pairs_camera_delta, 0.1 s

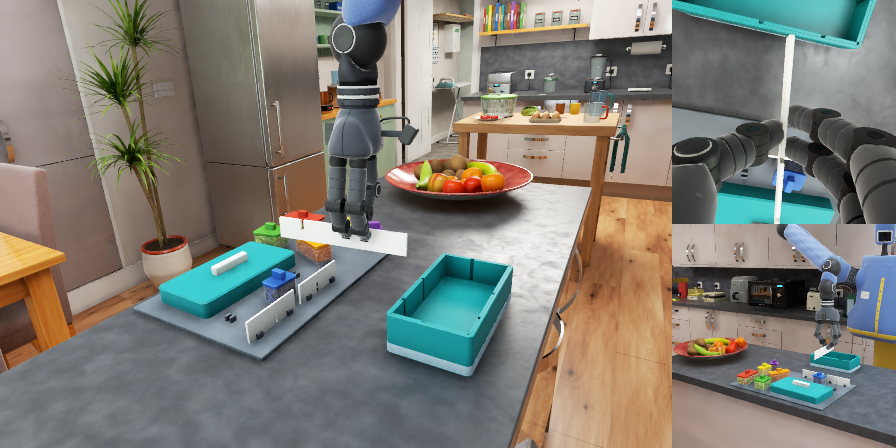R 34 2 677, 2 94 33, -42 30 -86, 0, tips 0 -11 176, 15 10 178, -15 10 178. Base. Camera 387, -6 -94 -34

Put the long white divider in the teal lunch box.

position x=+37 y=-1 z=-5 rotation rx=-1.3 ry=-18.8 rz=-6.8 thumb thumb_x=+0 thumb_y=+22 thumb_z=-12 index index_x=+0 index_y=-18 index_z=-9 middle middle_x=+0 middle_y=-19 middle_z=-9 | base forward=+0 left=+0 turn_left=+0.0
